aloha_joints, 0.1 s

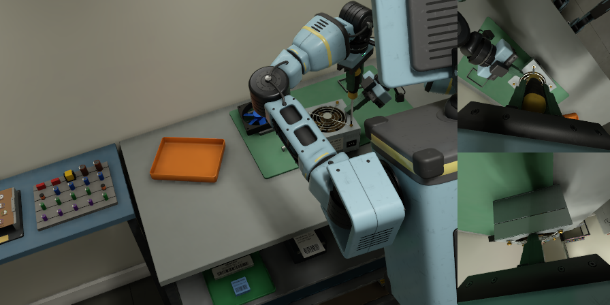R joints 82 24 -63 83 96 -58 -47, 553 21 113, 3 80 -60, -100 3 0, 0. L joints 124 17 -85 87 -79 99 -74, 495 39 268, 0 -1 -100, -57 82 -1, 31. Torso joints 441. Base. Camera -572 575 1235, 69 -10 -71, -26 -96 -13
[2.163, 0.289, -1.478, 1.518, -1.386, 1.722, -1.287, 0.28, 1.429, 0.418, -1.096, 1.445, 1.684, -1.006, -0.816, 0.00, 0.441, 0.000, 0.000, 0.000]

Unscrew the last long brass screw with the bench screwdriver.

[2.143, 0.292, -1.447, 1.524, -1.404, 1.746, -1.799, 0.00, 1.428, 0.415, -1.105, 1.436, 1.676, -1.010, -0.815, 0.00, 0.440, 0.000, 0.000, 0.000]
